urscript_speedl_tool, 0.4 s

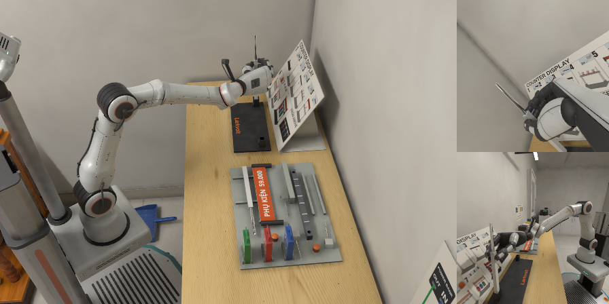R 83 938 1519, -2 23 97, 100 -6 3, 10, tips 23 51 176, 34 83 178, 9 82 177, -15 61 79, -31 60 73. Base. Camera 1168, -2 68 73, 100 3 0

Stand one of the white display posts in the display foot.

speedl(in_tool([-0.025, -0.003, 0.002, 0.00, 0.00, 0.00]), a=5)
rq_move(255)
set_thumb([0.000, 0.000, 0.000])
set_index([0.000, 0.000, 0.000])
set_middle([0.000, 0.000, 0.000])
set_ring([0.000, 0.000, 0.000])
set_little([0.000, 0.000, 0.000])
set_base([0.000, 0.000, 0.000])
